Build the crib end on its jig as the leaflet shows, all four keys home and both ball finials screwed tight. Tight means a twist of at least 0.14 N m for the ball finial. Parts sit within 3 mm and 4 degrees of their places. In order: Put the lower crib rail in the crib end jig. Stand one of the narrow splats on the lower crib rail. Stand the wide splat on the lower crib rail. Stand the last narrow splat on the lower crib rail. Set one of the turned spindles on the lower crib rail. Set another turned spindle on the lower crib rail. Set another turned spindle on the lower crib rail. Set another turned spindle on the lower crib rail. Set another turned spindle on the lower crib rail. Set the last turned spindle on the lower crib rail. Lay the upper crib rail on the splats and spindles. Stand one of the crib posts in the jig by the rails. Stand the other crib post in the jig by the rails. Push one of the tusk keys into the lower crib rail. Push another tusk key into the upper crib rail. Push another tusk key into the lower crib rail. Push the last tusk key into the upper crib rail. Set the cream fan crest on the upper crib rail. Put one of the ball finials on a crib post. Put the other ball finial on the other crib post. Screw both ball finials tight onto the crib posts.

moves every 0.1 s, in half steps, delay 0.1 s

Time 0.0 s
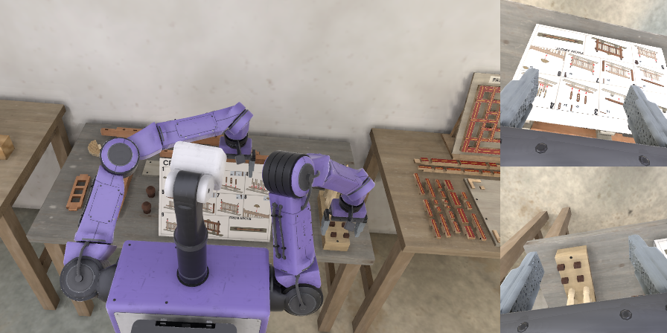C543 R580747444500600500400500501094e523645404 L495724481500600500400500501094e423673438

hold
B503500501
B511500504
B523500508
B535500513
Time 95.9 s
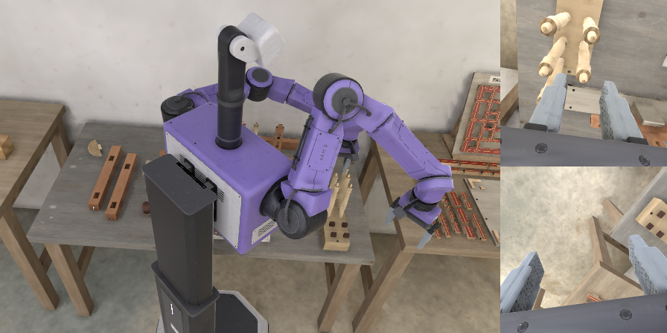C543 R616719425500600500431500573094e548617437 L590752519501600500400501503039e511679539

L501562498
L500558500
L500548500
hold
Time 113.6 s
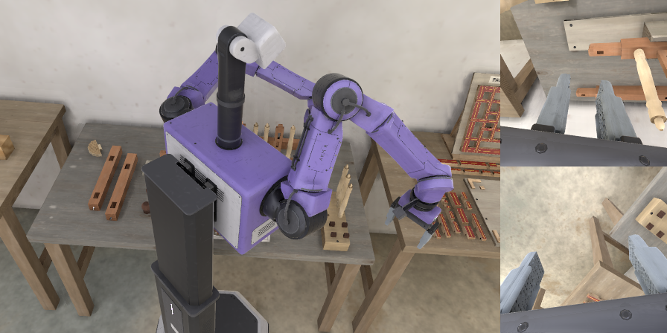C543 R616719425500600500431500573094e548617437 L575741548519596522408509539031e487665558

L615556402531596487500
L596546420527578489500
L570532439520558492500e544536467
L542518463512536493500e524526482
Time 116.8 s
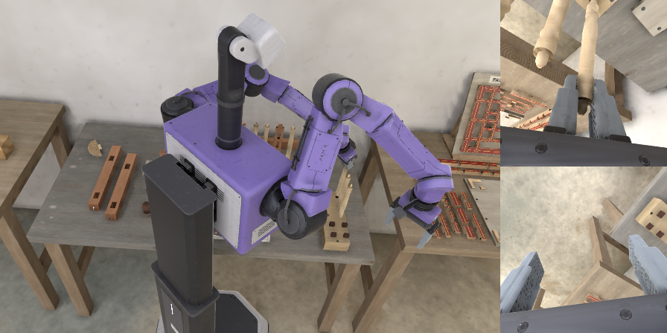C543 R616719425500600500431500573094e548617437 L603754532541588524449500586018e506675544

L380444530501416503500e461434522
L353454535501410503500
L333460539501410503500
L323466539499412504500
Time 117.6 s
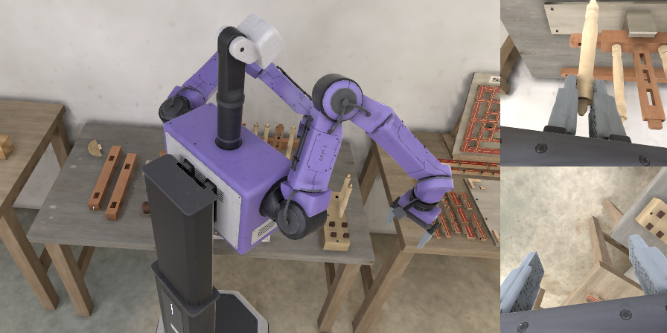C543 R616719425500600500431500573094e548617437 L561739542509589545402500519018e489656554

L318478533499424504500
L318478533499424504500
L319480534499424504500e371496533
L321480535499422504500
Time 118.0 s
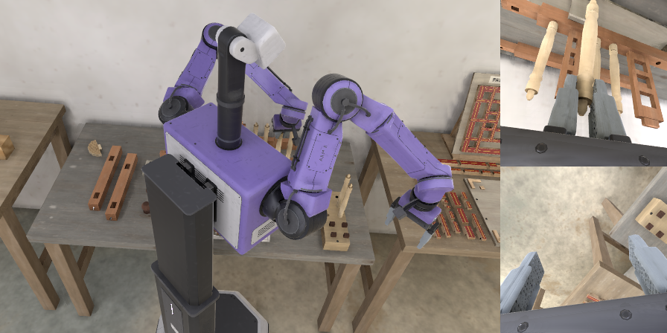C543 R616719425500600500431500573094e548617437 L530735548487589543403499474018e467651561

L322482538499420504500
L322482541499420504500
L326484546502418504500
L330486551502414504500
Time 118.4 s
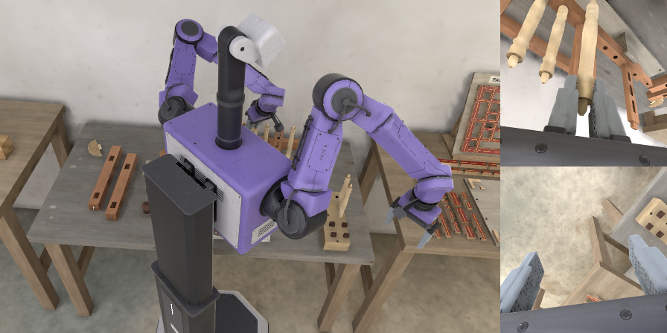C543 R616719425500600500431500573094e548617437 L506732553472589535419498441018e449653563

L339492555502408504500
L352500557503406502500
L381516550503402502500e388588472
L413530540503406502500
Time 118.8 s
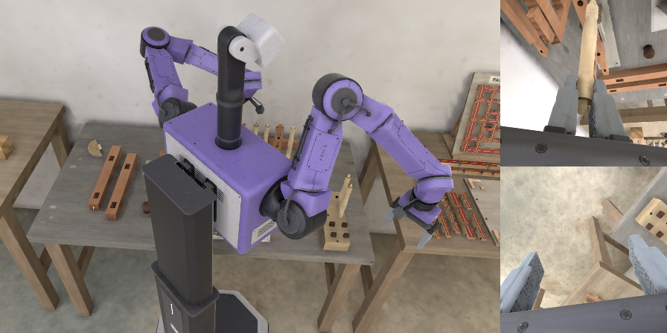C543 R616719425500600500431500573094e548617437 L480731562458589519455498411018e422661560

L445544523503430502500
L471548514
L487538505
hold
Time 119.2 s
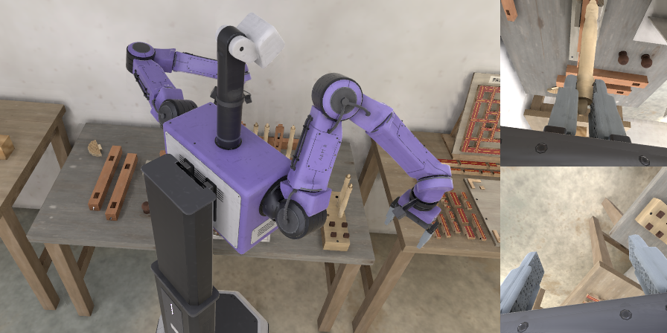C543 R616719425500600500431500573094e548617437 L469737568453588502496500400018e413673557

hold
hold
hold
hold
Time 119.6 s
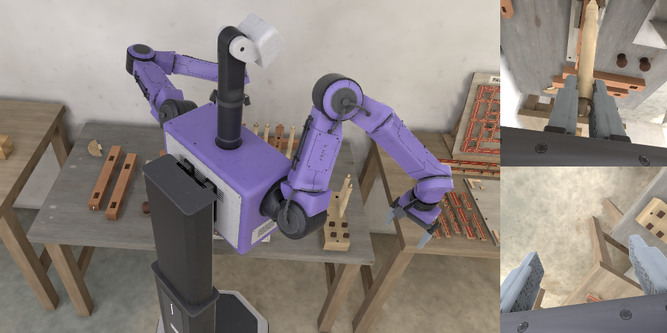C543 R616719425500600500431500573094e548617437 L468739568453588501497500400018e412673557

L502506501
L502514501
L502520501
L502526501
L502526501
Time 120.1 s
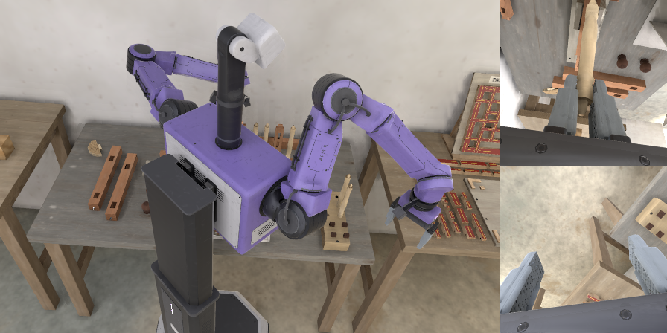C543 R616719425500600500431500573094e548617437 L468740568453588501497500400018e413673558

L500528500
L500526500
L500524500
hold
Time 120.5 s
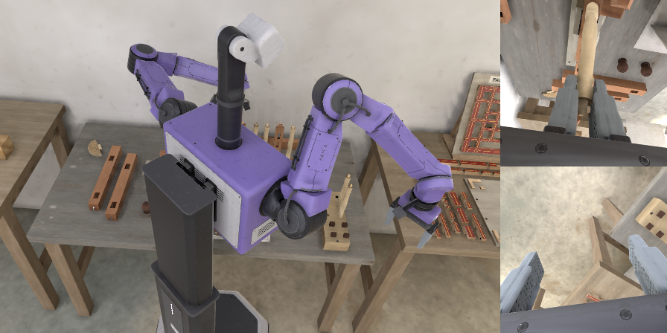C543 R616719425500600500431500573094e548617437 L469745568453588501497500400018e414674558

L501510498
hold
L500504500500500500500
hold
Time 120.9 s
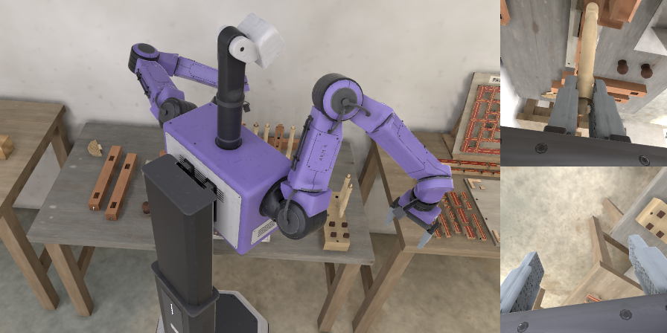C543 R616719425500600500431500573094e548617437 L469746568453588502497500400018e415673559

hold
L500500500500500500500
L500500500
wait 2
L500500500500500500517
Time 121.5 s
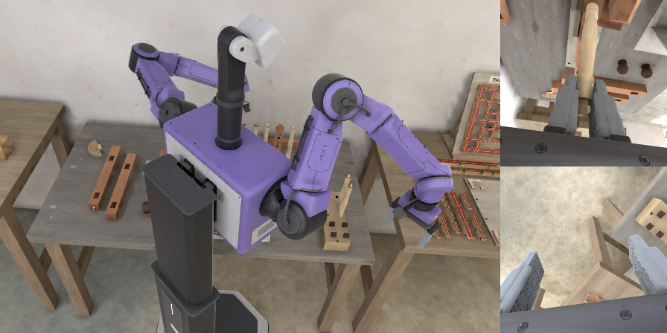C543 R616719425500600500431500573094e548617437 L469746568452588502497500400018e415673559

L500502500
hold
hold
hold
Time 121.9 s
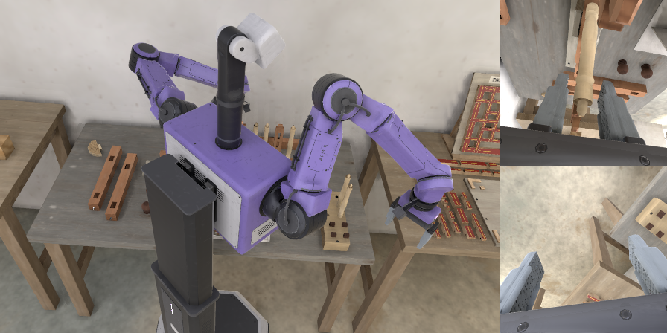C543 R616719425500600500431500573094e548617437 L469747568452588502497500400035e415673559

hold
L500498500
L508484498
L520464499
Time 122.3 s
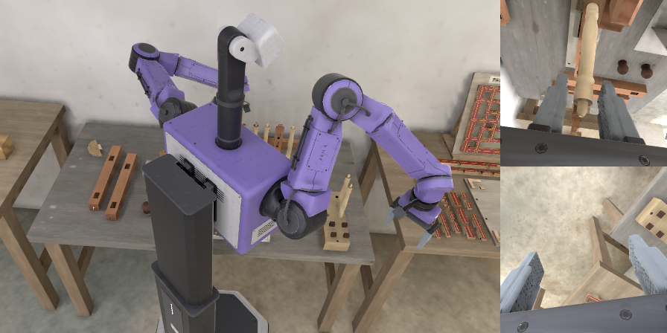C543 R616719425500600500431500573094e548617437 L469747568452588502497500400035e415673559

L534440496500494500500
L545426494500484500500
L561428486500462500500
L576442474500438500500
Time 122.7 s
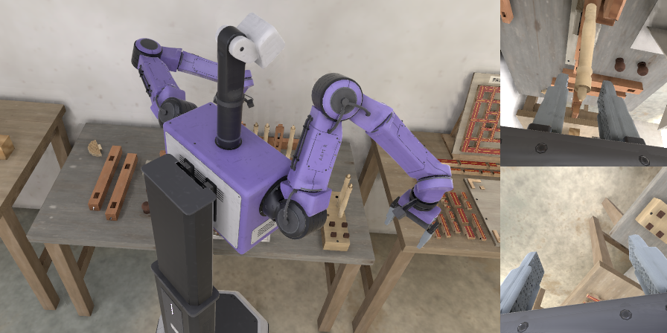C543 R616719425500600500431500573094e548617437 L474738567453588500502500400035e420666560

L597464460500418500500
L616480451500408500500
L636494443499404497500
L648504436499402497504
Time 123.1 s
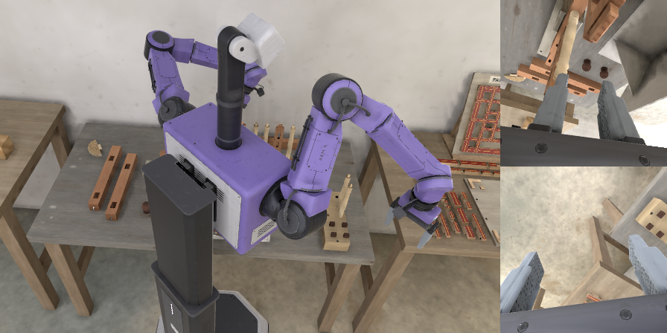C543 R616719425500600500431500573094e548617437 L489732562456588481542501409035e433663565

L658512431499400497500
L662518429498402499500
L667524429498402499500
L667528432499404497500
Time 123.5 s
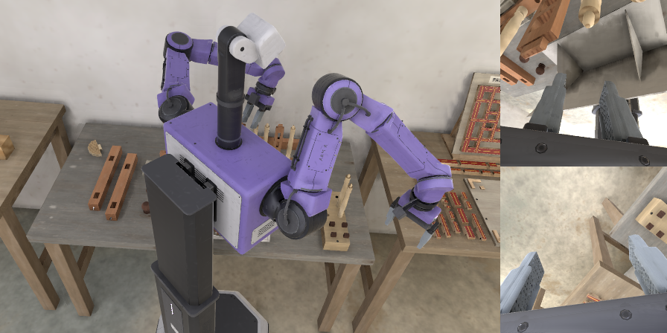C543 R616719425500600500431500573094e548617437 L510733553469588465577502437039e445666567

L667530432499404497500
L668532435499406497500
L666534437499406497500
L667536439499408497500
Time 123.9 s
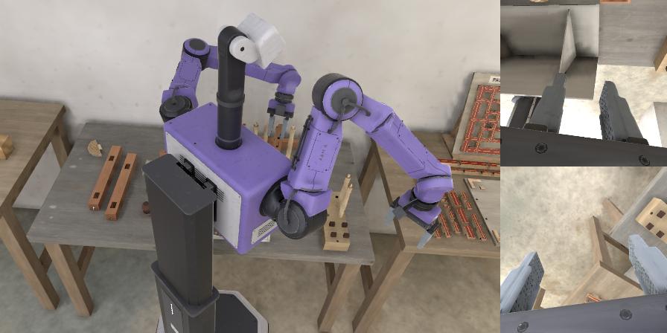C543 R616719425500600500431500573094e548617437 L538738541493589454599502488039e462673568

L667538439499408497500
L668538442501408496500
L666538444501408496500
L665540446501408496500e594536465
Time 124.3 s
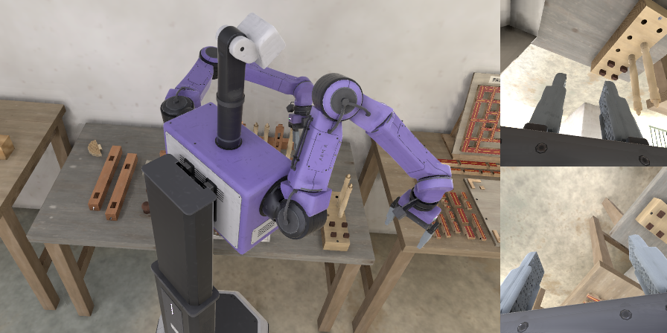C543 R616719425500600500431500573094e548617437 L564744532515589457594502535039e476678565

L659540448501412496500
L652540451501416496500
L626532460501430496500
L595524470501446496500
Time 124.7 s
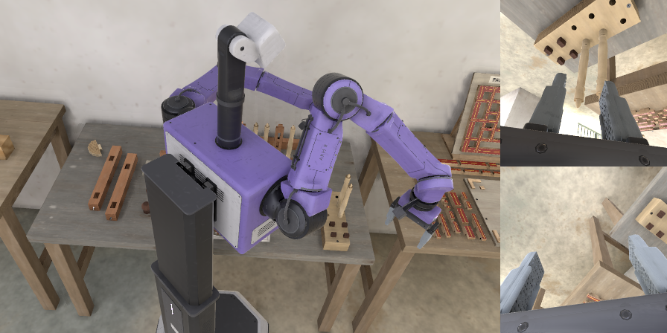C543 R616719425500600500431500573094e548617437 L589750524533589468568501573039e492683557

L557514483501466496500
L529508493
hold
hold
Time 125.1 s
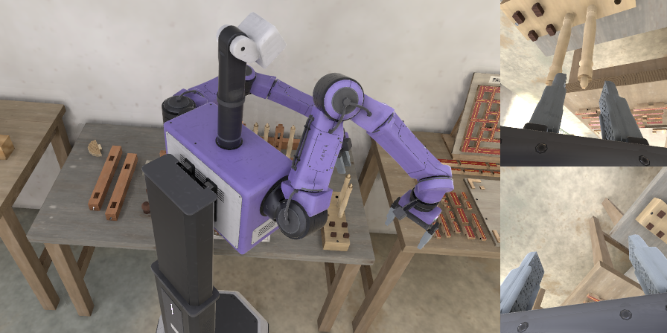C543 R617719425500600500431500573094e548617437 L598752521539588475554500584039e497684554

hold
L500502500500500500500
hold
L504510498
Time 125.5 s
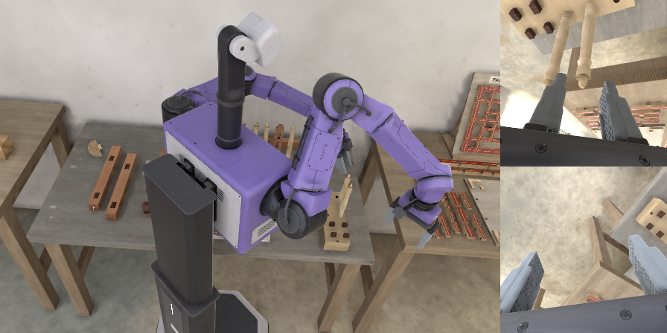C543 R616719425500600500431500573094e548617437 L598752521540588475553500585039e497684554

L509524494
L517542490
L523554487
L525554485
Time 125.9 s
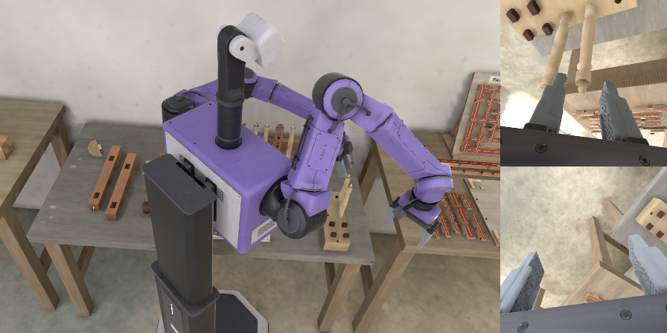C543 R616719425500600500431500573094e548617437 L600757520540588475553500585039e500687552

L521544487
L513530492
hold
L501506498
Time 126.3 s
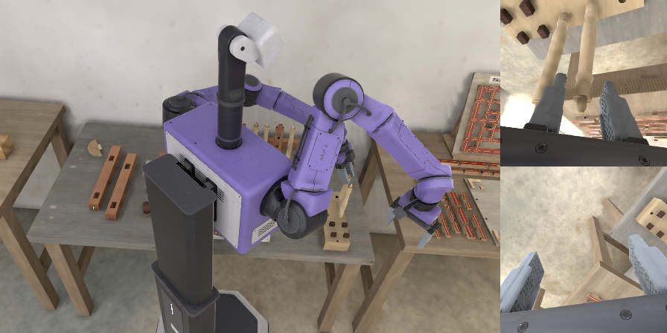C543 R617719425500600500431500573094e548617437 L603763518540588475553500585039e502690549

hold
hold
L500500500500500500462
hold
hold
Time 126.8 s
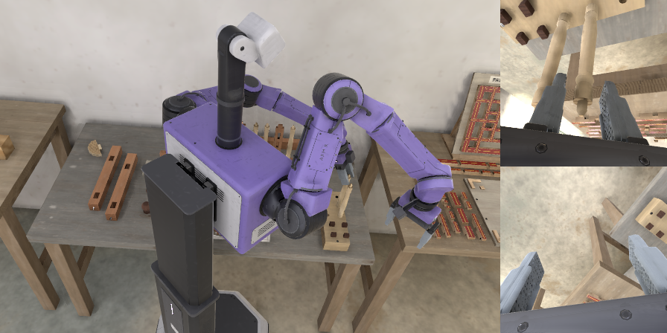C543 R616719425500600500431500573094e548617437 L603763518540588475553500585024e502691548

hold
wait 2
L500476500
L498450499500502500500
L493424500498510499500
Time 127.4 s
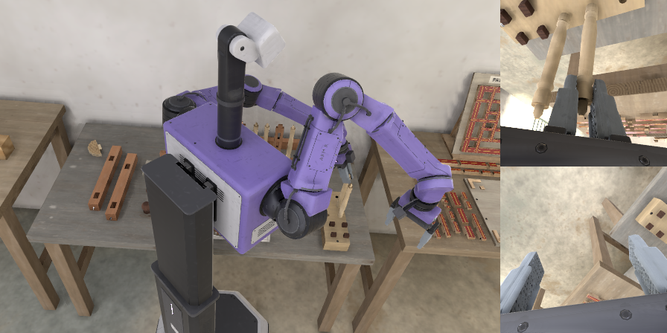C543 R616719425500600500431500573094e548617437 L603762518540588475553500585018e502689549

L479412503498524499500
L444418511498546499500
L406428521498568499500
L369444532498578499500
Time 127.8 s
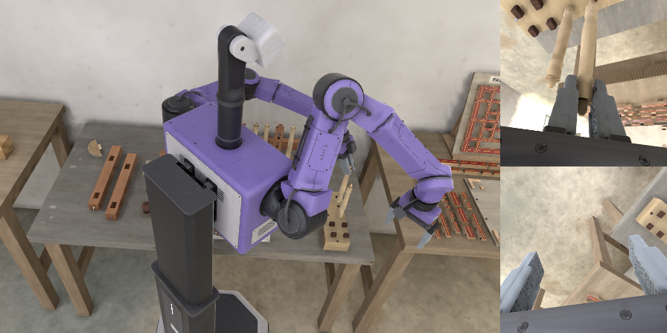C543 R617719425500600500431500573094e548617437 L599750519537588470564500577018e497684554

L347454541497580498500
L333462546496578499500
L329468548497574501500
L328470550497572501500
